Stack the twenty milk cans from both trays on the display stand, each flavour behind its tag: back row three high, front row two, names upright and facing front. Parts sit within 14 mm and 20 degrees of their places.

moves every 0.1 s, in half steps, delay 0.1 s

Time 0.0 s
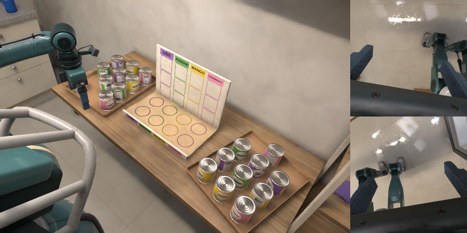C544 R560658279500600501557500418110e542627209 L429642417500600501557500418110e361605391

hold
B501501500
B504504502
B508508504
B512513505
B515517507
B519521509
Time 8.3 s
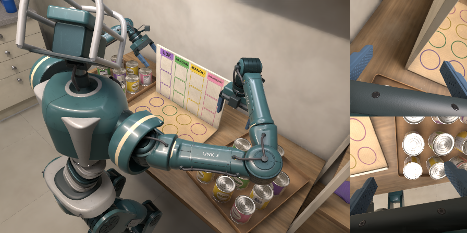C544 R563658414500600500574500433110e561627342 L487681540563570466453500412110e395664514

L478536528516490548500e539486505
L476528528516490544500e538486506
L476520526515488540500e533486504
L476512526515486538500e531486503
L478506524514486534500e529486501
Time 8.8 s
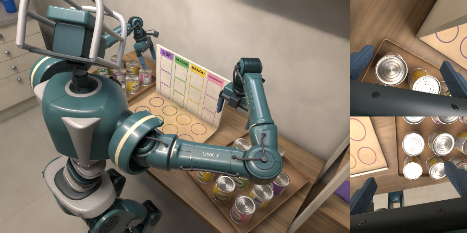C544 R563658414500600500574500433110e561627342 L481688547531593482463495407110e405661515

L478502524513486530500e527488501
L481498520513488526500e522490500
L483494517512488522500e518490501
L486492515511490518500e516490501
L488494512509492517500e514492500
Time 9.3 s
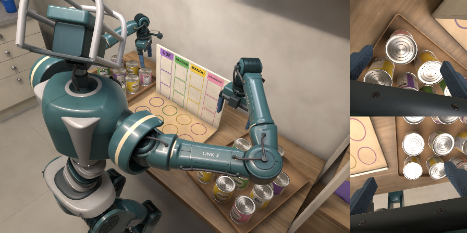C544 R563658414500600500574500433110e561627342 L476688553508600495475497403110e412658516

L490496510506494513500e512494500
L493496505505496507500
L496496503503498504500
hold
hold
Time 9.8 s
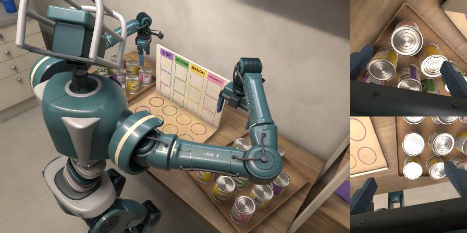C544 R563658414500600501574500433110e561627342 L474687555500600500480500402110e414656516

hold
R522518488502508498477 L500524500500500500477
R546538474505518495500 L500548500e488508500
R572558459507528493500 L500560498
R587568453508534490500 L500554498500498500500
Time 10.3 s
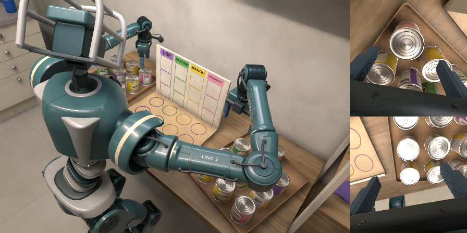C544 R570663411502600503568500427092e561629338 L474694555500600500479500402091e413657516

R596576447508536488500 L498536500
R600578444508536486500
R600576444507536485500 L500500500
R600574444506538485500
R600576444506538485500
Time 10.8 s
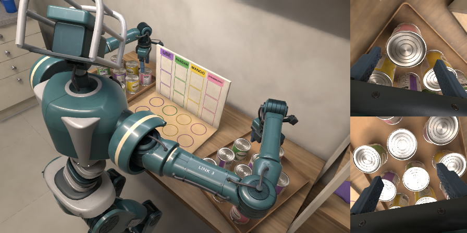C544 R595683397515599507541500409087e555636326 L474700555500600500480500402087e412660515

R596574445506536485500
R581560452504530487500
R561544465502522489500
R534524484501512494500
R511508496
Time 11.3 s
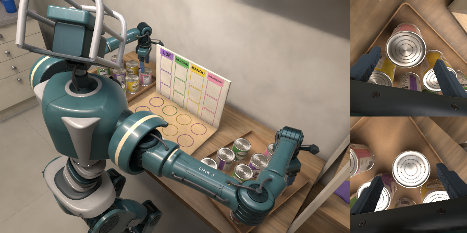C544 R616699385526596504515500401087e554639323 L474700554500600500480500402087e412660515

hold
R500500500500500498500
hold
hold
L501518504
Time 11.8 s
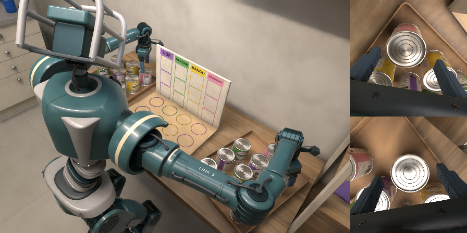C544 R617699385527596504515500401087e554640324 L474700555500600500480500402087e412660515

L501538508
L501548506
L500544502
L500532500
L500520500500500500460
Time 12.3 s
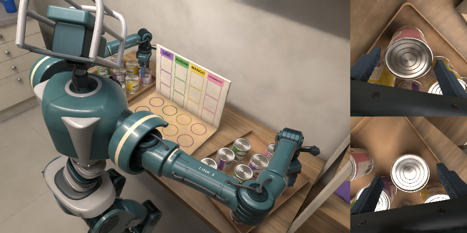C544 R617699385527596504515500401087e554640324 L474709556500600500480500402087e412663514

L500512500500500500460
L500506500500500500460
L500502500500500500460
L500500500500500500490
L500500500500500500490
L500500500500500500490
hold
L500498500
L500486500
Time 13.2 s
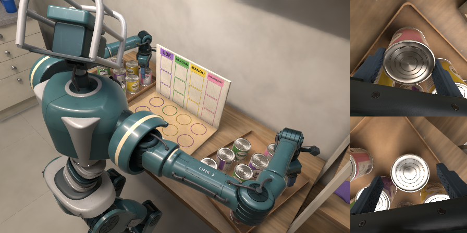C544 R617699385527596504515500401087e554640324 L474711556500600500480500402073e412664514

L500464500
L502428498500502500500
L498396490500508500500
L496378474502520500500e484446515
L491378457502532500500e469428518
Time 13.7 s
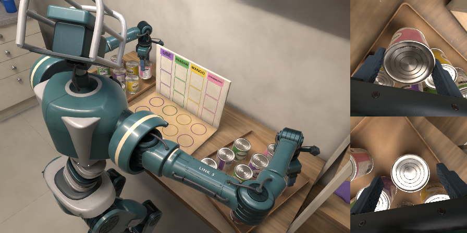C544 R617699385527596504515500401087e554640324 L474695554500600500476500403073e412659515

L487384439500546500500e464418516
L485390427498554500500e461414511
Re502500500 L490408417498564500500e464422504
L492430408498570500500e467432500
L497466401498576500500e471442497
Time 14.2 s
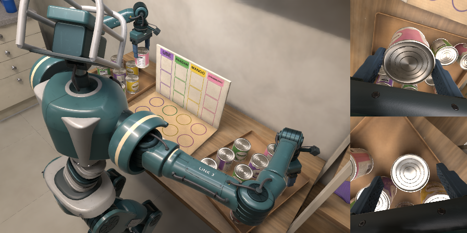C544 R617699385527596504515500401087e554640324 L471668536500600501434500425073e403639518

L503496398498580500500e483466497
L511518397498582500500e502496500
L517528398498582500500e516510501
L525534400498580500500e531510501
Re502496502 L530534402498580500500
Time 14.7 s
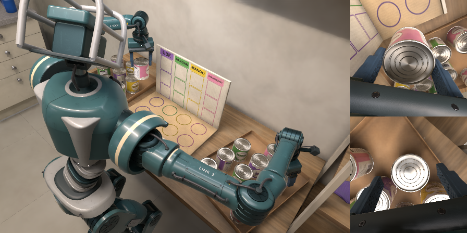C544 R617699385527596504515500401087e554640324 L474670510500600500401500487073e401633518

L538532402498580500500
L543532405498578500500
L549534406498578500500
L553532410500578498500
L560532411500576498500
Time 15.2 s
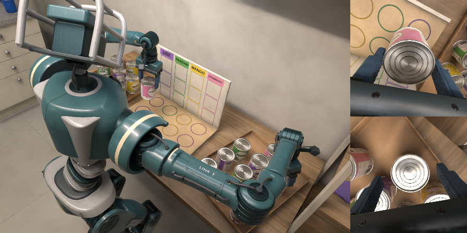C544 R617699385527596504515500401087e554639324 L485679485499600500418499557073e417636517

L564530414498576500500
L571530415498576500500
L575530416500574498500
L579530417500572498500
L584528421498572498500
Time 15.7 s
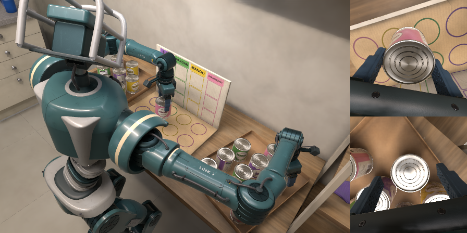C544 R617699385527596504515500401087e554639324 L504688462499600500474499596073e442640508

L588528424498572498500
L589528428500568498500
L577522440500556498500
L558514458500540500500
L531506478500522498500
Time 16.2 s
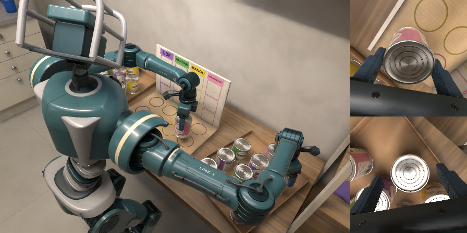C544 R617700385527596504515500401087e554639324 L525696444499600500532500595073e464643489

L511500494
hold
hold
hold
hold
R502518502 L504518501
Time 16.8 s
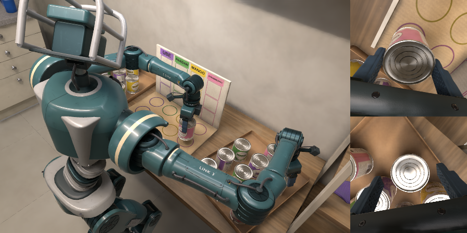C544 R617699385527596504515500401087e554639324 L528696442500600500538500593073e467643485

R506538501500502500500 L507538503
R506550501 L506548501
R502548500 L502540500500502500500
R498536500 L500530498
R498520500500500500460 L500518500
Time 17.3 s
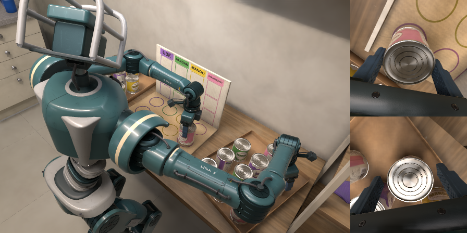C544 R618709385527596504514500401087e555641325 L529705442500600500538500592073e467648484

R500508500500500500460 L500508500
R500504500500500500460 L498506500498500500514
R500504500500500500460 L500506500498500500508
R500504500500500500490 L500506500
R500504500500500500490 L500502500
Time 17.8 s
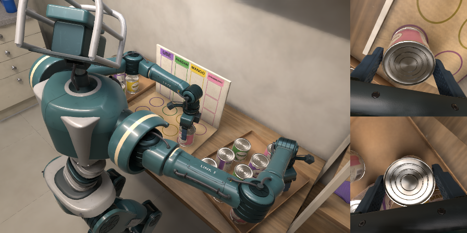C544 R617711385527596504514500401073e556641326 L529708442501600500538500592081e467649484

R500502500500500500490 L500498500
R500488500 L500488500
R500468502 L500472502
R501432504 L497446505500498502500
R493400507500498500500 L490426510500496502500
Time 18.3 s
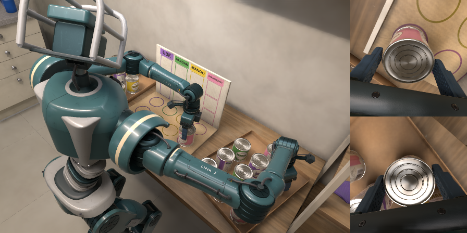C544 R617709385527596503514500401073e555641325 L529706442500600499538500592081e467648485

R483384517500496500500 L476430524502490500500
R467386534500494500500 L457446546502482500500
R447412558500492500500 L437470568500472502500
R428444577500488500500 L425490582501468504506
R416474590500486500500 L418504587501466506500
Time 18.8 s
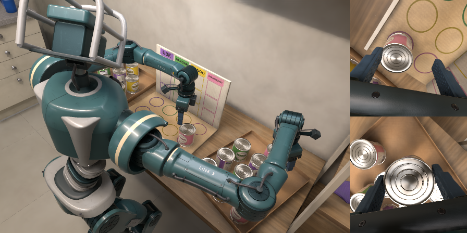C544 R611683392527596505518500402073e556637326 L520691451500600500526500597081e459640495

R410488593500486500500 L417508585499464504500
R406496593500486500500e520480545 L417508585499464504500e448506537
R406496593500484500500 L416508588501464504500e405508551
R410494593502484500500 L416508588500464502500e396508546
R409498595500484500500 L416508588498464502500
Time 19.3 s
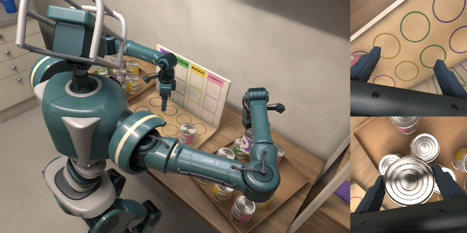C544 R587680416526596508530499405073e561634337 L499692474496600500494500600087e436642511

R409498595500486500500 L417508585499466504500
R411498595500486500500 L417508585501466504500
R410496593500484500500 L417508585501464504500
R408496593500484500500e502484605 L417506585499464504500
R408496593502486500500e494484607 L417506585499466504500
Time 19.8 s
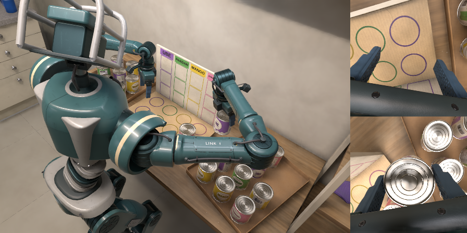C544 R563680441525596511543499410073e565632360 L476694497495600498462500592087e407643518

R410498593502486500500e486488608 L419508585499466504500
R410504593500484500500e478494609 L419508585499464504500
R411508595500484500500e470498609 L420506587499464504500
R410516593500486500500e461502606 L418506587498464502500
R412522592502486500500 L419508585498466502500
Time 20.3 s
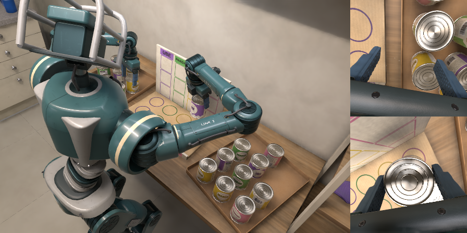C544 R538681465523596515555500417073e560629390 L454696520493600494434500575087e384643516

R414526590502484500500 L419508585498466502500
R414528590500484500500 L419506585498464502500
R412528592500486500500 L419506585500464502500
R412528592502486500500 L419506585500466502500
R414530592502484500500 L421508585498466502500
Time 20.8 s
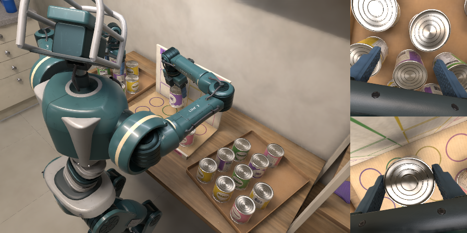C544 R514689489520596517566500425073e545633416 L433698542494599489413501550087e370643511

R418528587502486500500 L424506580498466502500
R431522573502488500500 L438506565498472502500
R448514554502490498500 L454504549500480502500
R475506529 L478502526500490502500
R494500511
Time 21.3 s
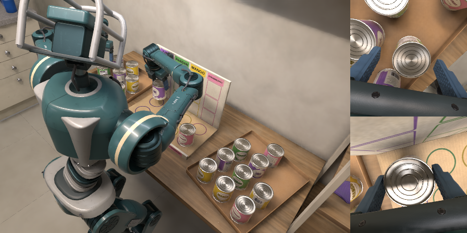C544 R494696509519596520574500433073e523638433 L414699561496599486403500525087e369643510

hold
L500498500
R502498498
hold
R496508499 L500510500e500496500
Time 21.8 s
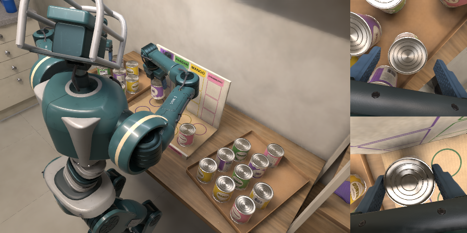C544 R493697511519596521574500433073e521638434 L414699562496599486403499524087e370643511

R488528500 L499528504e502498500
R486544500 L497542505
R492550499 L498548502500498498500
R498540498 L500540500
R498530498 L500526498
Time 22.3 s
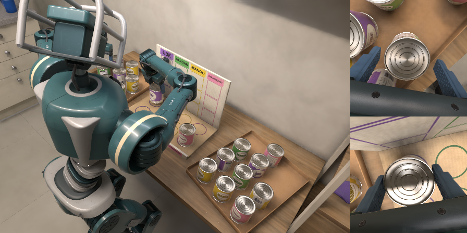C544 R491705511519596520574500433073e519642435 L413707563497599486403500523087e370644511

R500514500 L500514498500502500460
R498510500498500500500 L500508500500502500460
R498514500498500500514 L500504502500500500460
R498514498500500500508 L500502502500498500460
R500510500 L500502502500500500490
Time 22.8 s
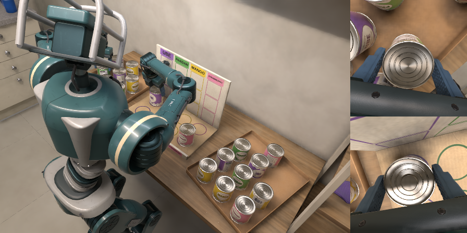C544 R491708511518596520574500433076e519644435 L413711563497599486403500524074e371645511

L500502500500500502490
R500490500 L500492500500500502490
R500474500 L500478500500500500500
R501448496 L502446500500502500500
R502416489 L505408495502506500500
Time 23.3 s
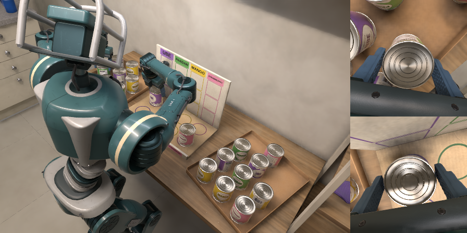C544 R491707511518596520574500433081e519643435 L413710563496599486403500523073e370645511

R511410468498504500500 L517386483502520500500
R525430433496508503500 L532386464500540500500
R538462402497512505500 L550408447498560500500
R549488382497514505500 L562442435498574500500
R551504371495514505506 L569474429500580498500
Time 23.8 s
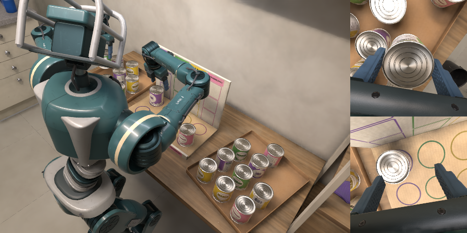C544 R496689498518597519571501430081e532633428 L420685556493599488413500549073e370639511

R553510369495516505500 L571490429500582498500
R553510369493516505500 L575496430498582500500
R555512369493516505500 L578498432498582500500
R555514371493518505500 L582498433498582498500
R557514370495518505500 L582496435498582498500
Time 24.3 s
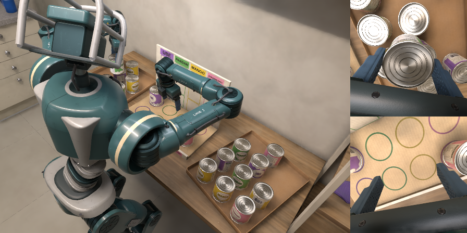C544 R510690465516598513561501421087e554633404 L439682538486599496470500595073e377639514

R557512372495518507500 L584496437500582500500
R557514372495518507500 L587498438500580500500
R559514372493518507500 L589498438500580500500
R559514374493520507500e509508411 L591496440498580498500e578478507
R562514376495520507500e486514336 L593496439498580498500e582464502
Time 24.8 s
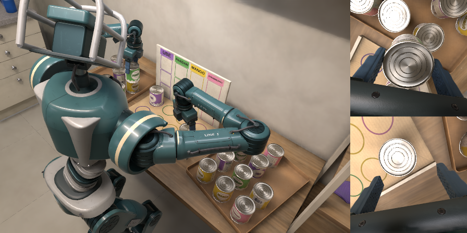C544 R526693432513599507547501412087e565636368 L462682521487599506543500590073e395640518

R567514381500520510500 L598496443500582500500e587468497
R571516380498522511500 L602496442500582500500e590484493
R567516383495522509500 L598496445500580498500e587494487
R570514387495522509500 L600498446498578498500e588496481
R574516390497524509500 L602498446500578500500e589498475
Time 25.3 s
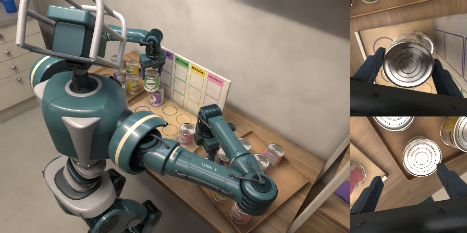C544 R544697401506600502529501404087e555638325 L488681506495599513593500537073e418634517

R570514403497522509500 L593496451500570500500e580496472
R558512423497518507500 L574496461500556498500e561498475
R536508451499514504500 L549498475500538498500e536500484
R516504477 L521498490e519496491
L504498499500504500500
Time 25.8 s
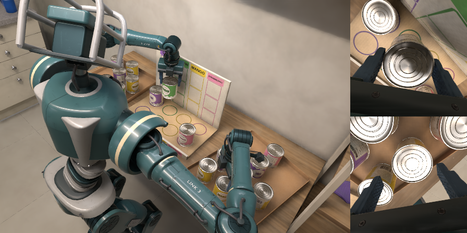C544 R560700378500600500512500401087e539640305 L509681495503599514598500481073e437634511

hold
hold
hold
R500518500 L504522497
R500536500500502500500 L505550495
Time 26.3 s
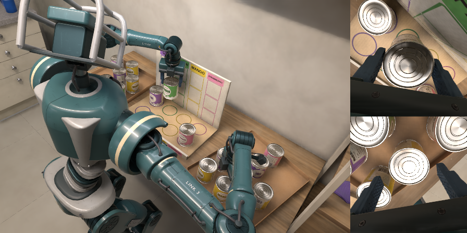C544 R561700377500600500511500401087e539640305 L510681495503599514598500479073e437633510

R500544500 L503578495
R500540498 L501588496
R500530498 L500580498
R500518500500500500460 L500560498
R500510500500500500460 L500538500
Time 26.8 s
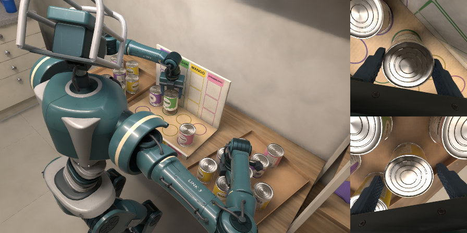C544 R561710377500600500510500401087e540640306 L511701494503599514598500479073e438643510

R500504500500500500460 L500524498
R500502500500500500460 L500508500
R500500500500500500490 L500504500500500500514
R500488500500500500490 L500500500500500500508
R500470500500500500490 L500496500
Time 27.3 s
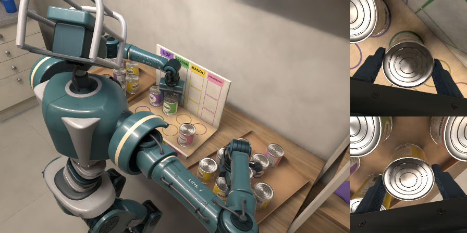C544 R561711377500600500510500401073e540640306 L511707494503599514598500479073e438646510

R500440502 L498482498
R497412505 L498464500
R494392511500502498500 L494436503
R486390523500504498500 L485414509
R471406546500508500500 L461422523
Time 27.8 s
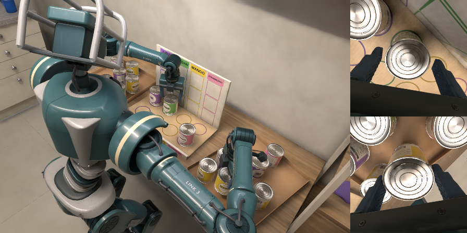C544 R561694378500600500510500400073e539640306 L510699494503599514598500479081e438642510

R459430568500512500500 L436448539
R446460588500514500500 L411482558500498500500
R440482598500516500500e567482594 L399504572500496500506
R436496600500516500500e563476609 L396516581498490502500
R438498602500518498500 L402518588498486502500
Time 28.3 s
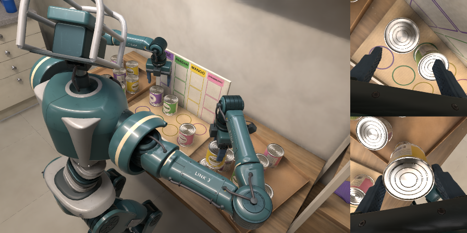C544 R549679397500600500499500400073e554637322 L492688505503599514598500481087e418637517

R438498602500518498500 L411520595500484500500
R439498604502518500500 L418520601500482500500
R439498604502518500500 L425520606500480502500
R439500604502518500500e509480634 L432518611500480502500
R438500602502518500500e496478631 L441518616500482500500
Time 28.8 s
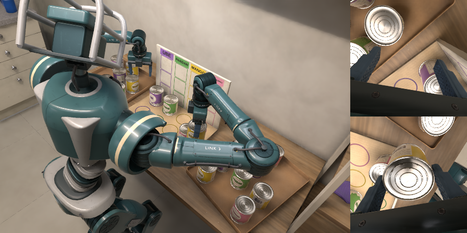C544 R532679424500600499483499402073e565632356 L469693531501599514600500496087e394640518

R438502602502518500500 L448518621500482500500
R438504602502518500500 L458518623502482500500
R442510599500516500500 L466518622502482500500
R453508581500514500500 L477514603502486500500
R465506559502510500500 L487510577502490500500
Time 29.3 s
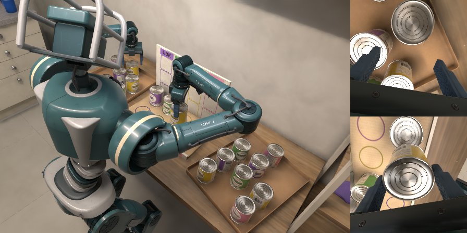C544 R514681450500600499467499405073e560629390 L455698563498599513599500513087e391642518

R483502531502506500500 L497504539
L502500512
hold
L502498500500500500500
hold
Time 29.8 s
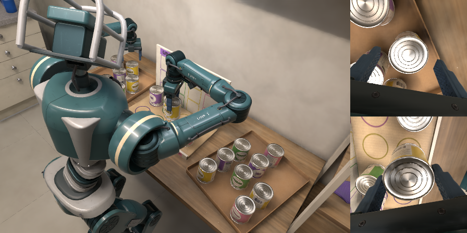C544 R510682458500600500463500407073e557630399 L453700573498599514599500517087e396642518

R500498500
hold
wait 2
L502500498
hold
hold
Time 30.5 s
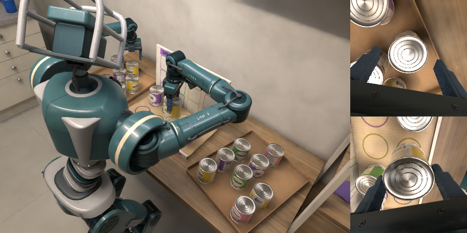C544 R510682458500600500463500407073e557630399 L453699573498599514599500517087e396642518

hold
R496524501 L500518500
R494552501 L502536500500498500500
R494580501 L502546500
R498592500e501540504 L502542500
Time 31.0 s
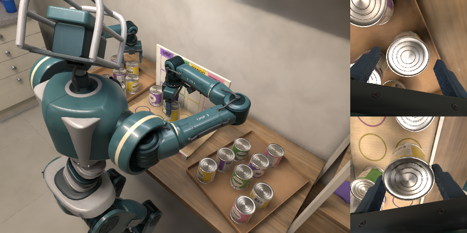C544 R509690458500600500463500407073e557633399 L454704573498599513598500518087e397644518

R500584498 L500532500
R500564498 L498520500500500500460
R498540500 L498510500500500500460
R500524500 L500504500500500500460
R500510500 L500502500500500500460
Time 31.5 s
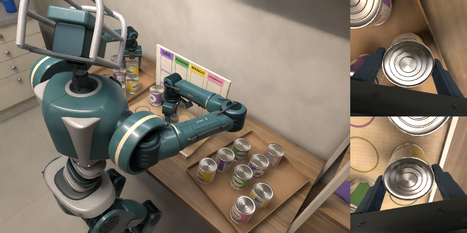C544 R509707458500600500463500407073e556642400 L454711573497599513598500518074e398647518

R500512500500500500514 L502498500500500500490
R500510500500500500508 L502486500500500500490
R500506500 L502466500500500500490
R500482498 L501428494
R499460496 L505398483502502500500e486454502
